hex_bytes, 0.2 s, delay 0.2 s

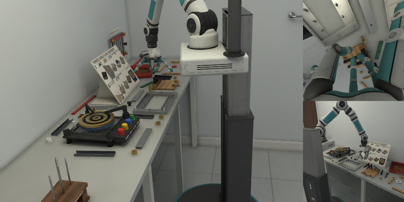R -32 593 1964, -1 100 0, 12 0 99, 20, tips 0 -17 146, 113 -37 129, 11 14 147, -11 15 146, -112 -36 130. Base. Camera 735, -3 37 93, 100 8 0

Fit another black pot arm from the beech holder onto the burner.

7B69B38727FD7F988CE03800800800800800800800800800800800800800800800800800800
